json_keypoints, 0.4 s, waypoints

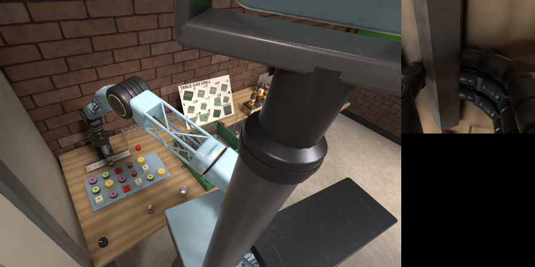R 771 396 9, -17 -3 -98, 97 18 -18, 49, tips 0 -77 179, 30 -4 165, 0 -5 165, -30 -5 165. Base. Camera -126 310 947, 63 -37 -68, -43 -90 9
{"arm": {"points": [791.9, 399.7, 127.2, 737.7, 389.7, 15.2, 804.8, 401.9, 3.0], "thumb": [0.0, -77.0, 179.5], "index": [30.3, -4.4, 165.4], "middle": [0.0, -4.5, 165.1], "ring": [-30.3, -4.7, 165.3]}, "base": [0.0, 0.0, 0.000]}

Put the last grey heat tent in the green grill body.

{"arm": {"points": [791.2, 399.1, 159.7, 746.2, 390.7, 45.5, 798.9, 400.2, 36.9], "thumb": [0.0, -49.6, 183.4], "index": [30.3, -7.2, 164.6], "middle": [0.0, -6.4, 165.2], "ring": [-30.3, -6.6, 164.5]}, "base": [-0.1, 0.0, 0.000]}
